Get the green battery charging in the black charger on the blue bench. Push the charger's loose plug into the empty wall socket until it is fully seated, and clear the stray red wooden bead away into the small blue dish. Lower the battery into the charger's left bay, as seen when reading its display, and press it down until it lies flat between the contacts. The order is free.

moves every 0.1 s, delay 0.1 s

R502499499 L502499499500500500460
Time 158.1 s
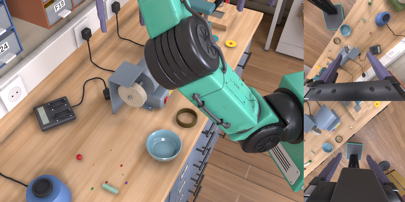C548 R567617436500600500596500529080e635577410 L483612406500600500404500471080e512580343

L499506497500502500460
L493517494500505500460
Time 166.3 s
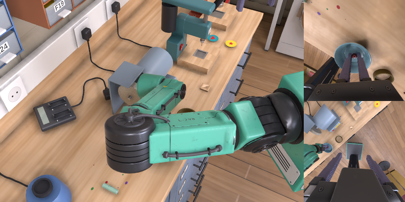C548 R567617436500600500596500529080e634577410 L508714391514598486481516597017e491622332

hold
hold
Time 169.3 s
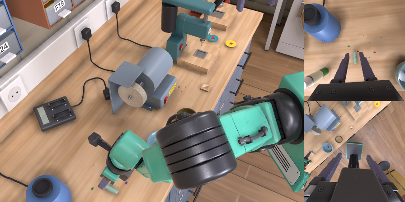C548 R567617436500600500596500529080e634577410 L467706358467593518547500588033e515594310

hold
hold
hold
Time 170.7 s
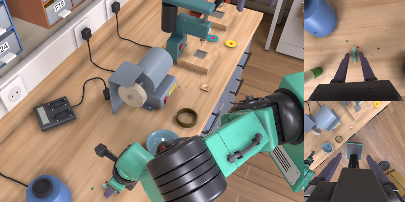C548 R567617436500600500596500529080e634577410 L470716357467593517547500588033e512603305

L501499500500500500468
hold
L501499499
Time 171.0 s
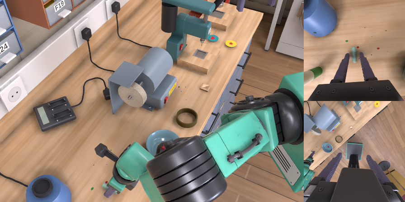C548 R567617435500600500596500529080e634577410 L470716357467593517547500588033e512603305

hold
hold
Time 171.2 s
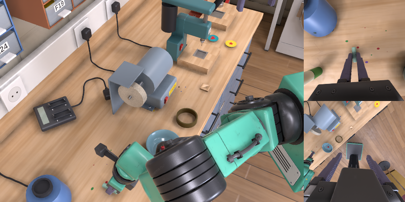C548 R567617436500600500596500529080e634577410 L470716357467593517547500588013e512603305

hold
L495487503501499500500e503492503
L488476508501497499500e503481510
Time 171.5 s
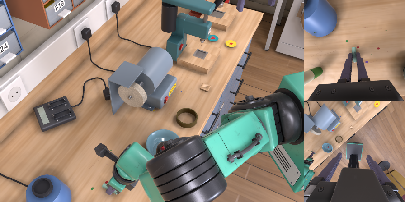C548 R567617436500600500596500529080e634577410 L470716357467593517547500588013e512603305

L482474518503492498500e495480520
L476478530505486497500e486488525
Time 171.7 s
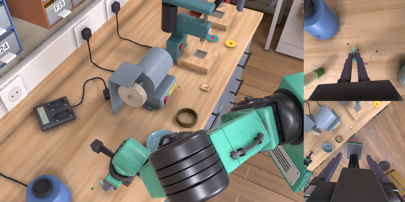C548 R567617435500600500596500529080e634577410 L468711358467593518545499589013e513599307

L474486540506483497500
L474492544507482497500
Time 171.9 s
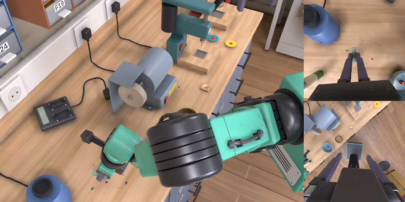C548 R568617435500600500596500529080e634577410 L462706365468593518536495593013e510595313

L474494545507482497500
L474494545507482497500
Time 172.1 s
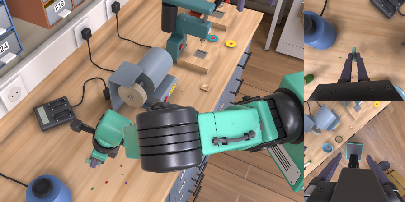C548 R567618436500600500596500529080e634577410 L457705375468593518523489597013e505598318

L474493545508482498500
L474493545508482499500
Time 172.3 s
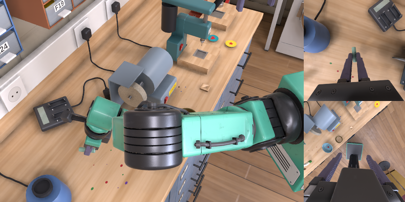C548 R567617436500600500596500529080e635577410 L451704385469593518509484598013e500604322

L473493545508482500500
L472494545508483501500
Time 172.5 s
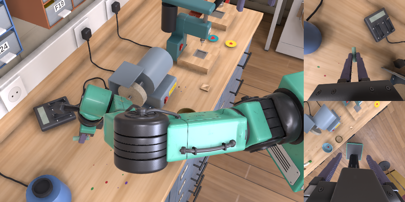C548 R567617435500600500596500529080e635577410 L445703395468593519495478597013e495611325

L472494545508483501500
L471493544508482502500
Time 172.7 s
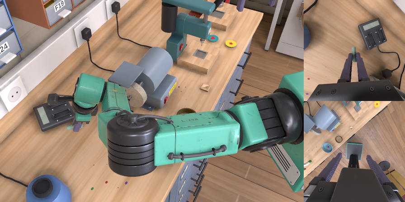C548 R567617436500600500596500529080e635577410 L439702405466592520482473595013e491621330

L471494544507481503500
L472495543507482503500e505545555
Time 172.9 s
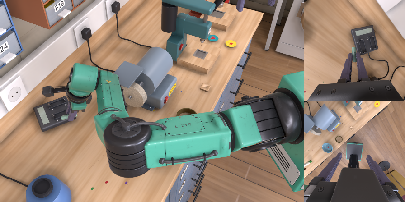C548 R567617436500600500596500529080e635577410 L433701415464591521470468590013e490633337

L475498539506487503500
L477501533504492503500
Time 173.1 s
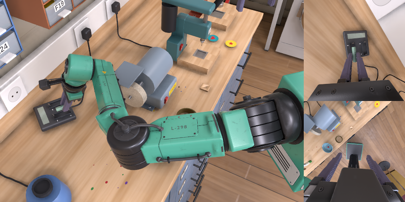C548 R567617435500600500596500529080e635577410 L426701424461590520458463583013e491644349

L484504522502496503500
L490503511
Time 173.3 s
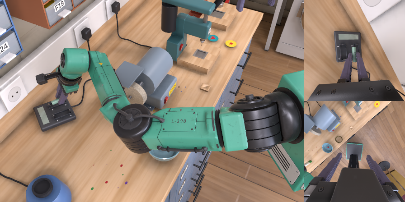C548 R567617436500600500596500529080e635577410 L421702432460589520453461579013e493647361

L495500503
L498498499
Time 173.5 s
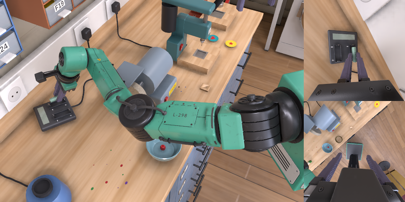C548 R567618436500600500596500529080e635577410 L419703435459589520452460578013e495648368

hold
hold
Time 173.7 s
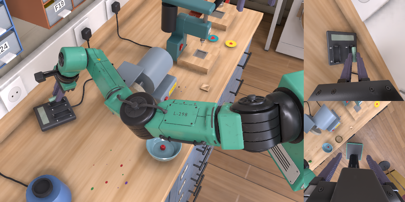C548 R567617435500600500596500529080e635577410 L419703435458588520452459578013e496648368

hold
L502501499500500500500
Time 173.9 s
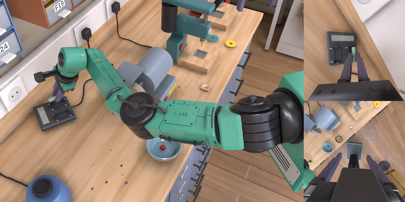C548 R567617435500600500596500529080e635577410 L418703435457588520453459578013e496648369

L501504499500500499500
L500507498501500499500
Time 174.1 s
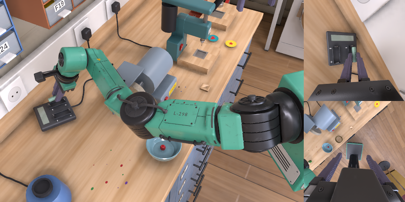C548 R567617436500600500596500529080e635577410 L418704435458588520453459578013e496648369

L500507498501500499500
L500506498499500500500
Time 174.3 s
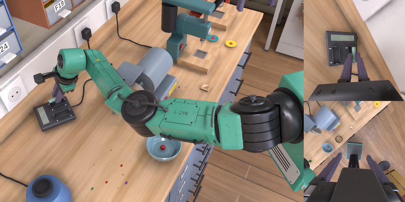C548 R567617436500600500596500529080e635577410 L418706435459589521452460578013e496648370

L501503498498500502500
L502502498496500504500
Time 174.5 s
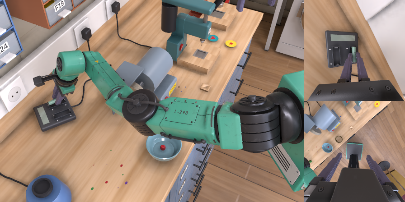C548 R567617435500600500596500529080e635577410 L418707435459589520452460578013e497648372

L501501498494500505500
L501500498494500505500
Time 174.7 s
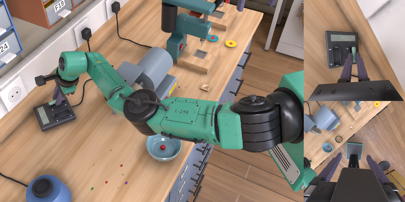C548 R567617436500600500596500529080e635577410 L418708435457588518453461579013e497649372

L501499499495500504500
L502499499497500503500
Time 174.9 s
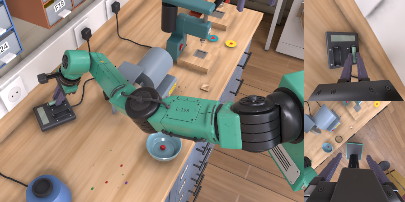C548 R567617436500600500596500529080e635577410 L418708435454587514455463581013e498649374

L502499498498500502500
hold
